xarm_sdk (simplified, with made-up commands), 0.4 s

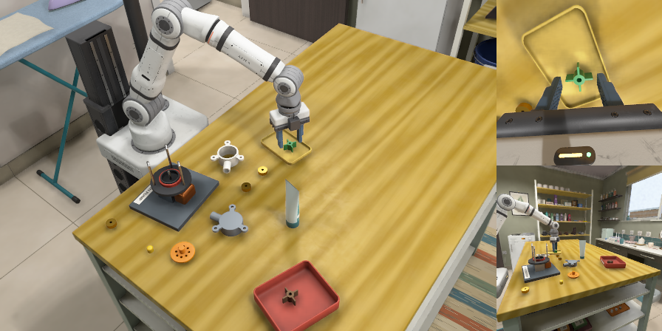R 576 151 38, 0 0 -100, 52 86 0, 53. Camera 1236 -738 1025, -49 52 -70, 77 63 -7
arm.set_servo_cartesian([575.7, 151.3, 38.3, 179.8, 0.0, 148.8])
arm.set_gripper_position(411)

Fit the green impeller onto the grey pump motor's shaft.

arm.set_servo_cartesian([574.4, 151.2, 30.1, 179.7, 0.0, 148.8])
